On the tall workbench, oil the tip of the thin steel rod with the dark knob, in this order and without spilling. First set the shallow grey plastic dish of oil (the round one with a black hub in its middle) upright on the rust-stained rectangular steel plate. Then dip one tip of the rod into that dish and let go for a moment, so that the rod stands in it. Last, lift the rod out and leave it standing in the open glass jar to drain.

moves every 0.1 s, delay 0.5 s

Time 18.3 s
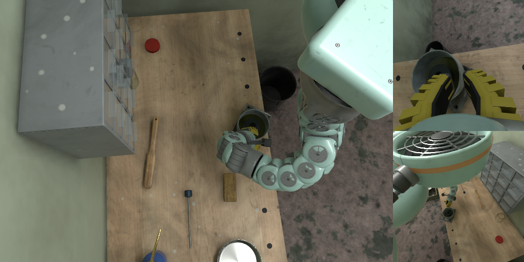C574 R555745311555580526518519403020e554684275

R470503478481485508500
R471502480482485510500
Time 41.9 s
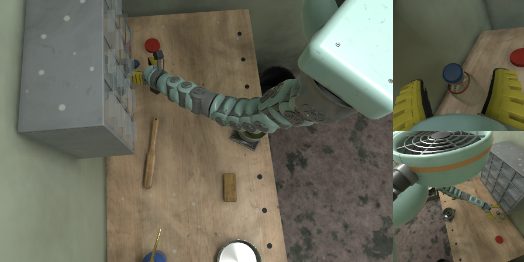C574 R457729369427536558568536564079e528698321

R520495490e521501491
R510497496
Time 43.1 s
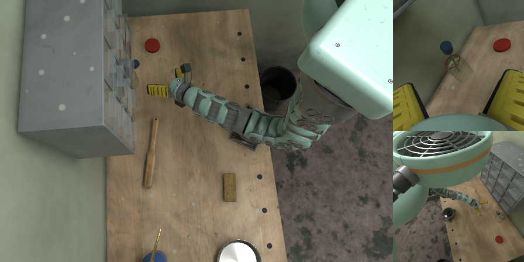C574 R477725358426536557568537564087e552702310

hold
hold
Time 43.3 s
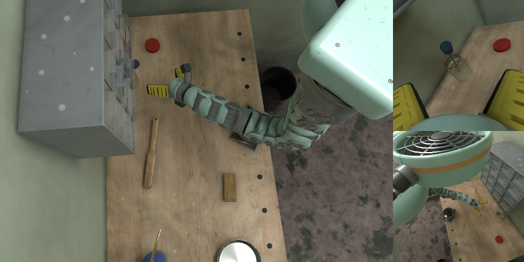C574 R477725358426536557568537564087e552702310

hold
hold
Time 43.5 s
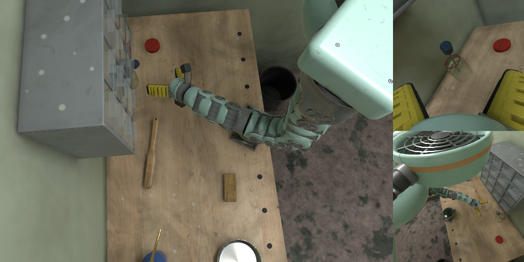C574 R477725358426536557568537564087e552702310

hold
hold
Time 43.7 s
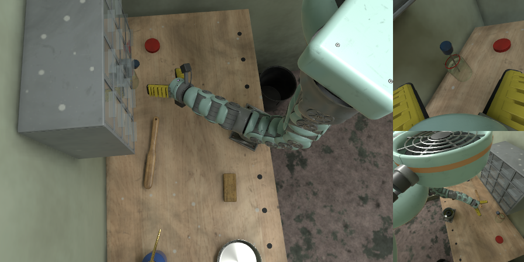C574 R477725358426536557568537564087e552702310

hold
hold
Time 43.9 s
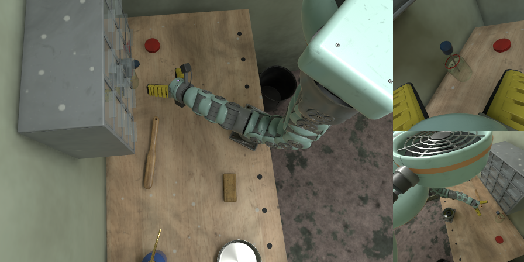C574 R477725358426536557568537564087e552702310

hold
hold
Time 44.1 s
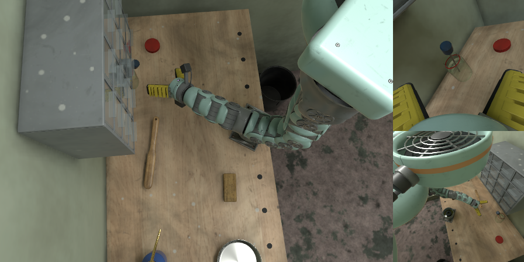C574 R477725358426536557568537564087e552702310

done
